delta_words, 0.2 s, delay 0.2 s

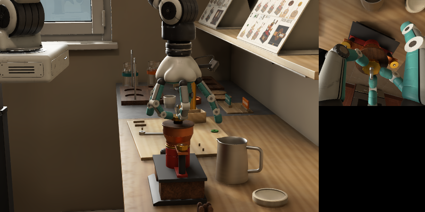R 43 302 1194, 0 100 0, -43 0 -90, 32, tips 0 -24 132, 89 -29 145, 16 18 131, -13 22 132, -89 -29 145. Base. Camera 488, 0 22 97, 100 1 0

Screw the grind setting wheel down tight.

R left 1 down 3 away 1 cw 38 close 15t500506496i500500500m493497497r500490495l500500500 B500500500
